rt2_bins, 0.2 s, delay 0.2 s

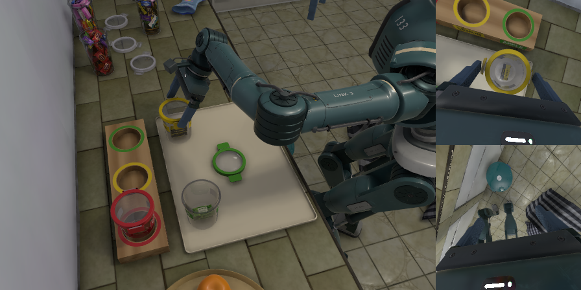R 371 -190 194, 0 0 -100, 0 -100 0, 110. L 568 356 113, 33 37 -87, 74 -68 -1, 110. Base. Camera 146 897 772, 31 -56 -77, -88 -48 0

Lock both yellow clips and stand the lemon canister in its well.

0 128 128 128 128 128 128 0 128 128 124 128 128 128 1 128 128 128
